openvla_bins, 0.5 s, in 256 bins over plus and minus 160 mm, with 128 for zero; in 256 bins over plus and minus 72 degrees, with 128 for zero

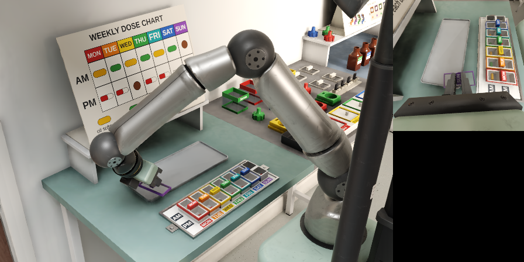R -109 126 1170, 36 38 85, 83 28 -48, 11. Base. Camera 1616, -1 -86 -51

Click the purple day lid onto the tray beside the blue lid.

225 105 144 128 137 134 17 128 128 128
